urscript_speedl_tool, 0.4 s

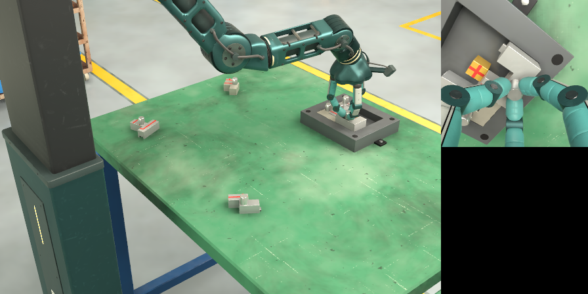R 304 731 1333, 4 100 1, -72 3 -69, 9, tips 0 -13 153, 12 7 152, -11 6 152. Base. Camera 806, -1 53 85, 100 2 0

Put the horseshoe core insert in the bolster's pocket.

speedl(in_tool([-0.002, 0.001, 0.025, 0.00, 0.00, 0.00]), a=5)
rq_move(216)
set_thumb([0.000, 0.000, 0.000])
set_index([0.000, 0.000, 0.000])
set_middle([0.000, 0.000, 0.000])
set_base([0.000, 0.000, 0.000])
